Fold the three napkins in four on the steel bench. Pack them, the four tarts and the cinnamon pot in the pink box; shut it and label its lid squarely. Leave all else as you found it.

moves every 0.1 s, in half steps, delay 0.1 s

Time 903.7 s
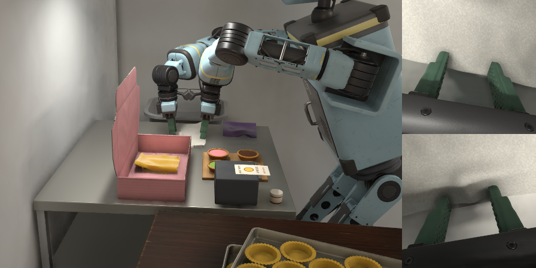C521 R475645635514599500498500400048e521568686 L502645635486599501502500600050e520551568

R500510502500500500496 L500506500500500500494
hold
hold
hold
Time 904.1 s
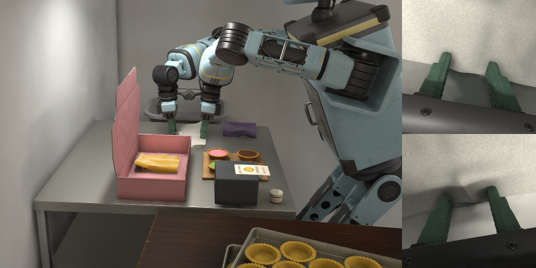C521 R475645635513599499498500400045e521568687 L502645635486599501502500600044e520551568

R502510502502500498495 L500506500498500500495
hold
hold
R502510502500500500495 L500508498500500500496
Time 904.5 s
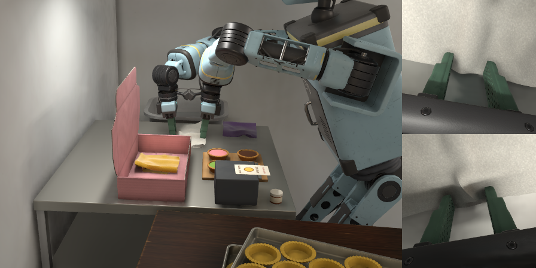C521 R475645635513599500498500400040e521568686 L502645635486599500502500600039e520551568

hold
R499510504502500498495 L500506498500500500494
hold
hold
